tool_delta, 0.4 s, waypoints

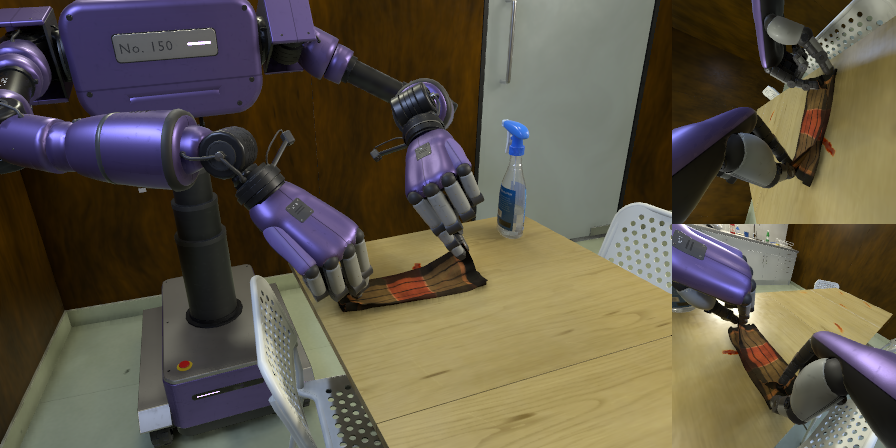R -11 494 846, 18 94 29, 76 5 -64, 12, tips 26 55 217, 27 109 219, 11 76 130, -17 71 116, -37 69 104. L 226 457 918, 44 86 -27, 31 14 94, 0, tips 25 -71 219, 28 -94 221, 11 -78 110, -17 -75 98, -39 -73 89. Camera 1272, -2 40 92, 100 6 0

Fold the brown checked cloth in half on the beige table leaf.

R501500499500500500501t500499500i500501500m500500500r500500500l501500500 L500500500500500500500t503483495i503518494m500500500r499500500l501500500
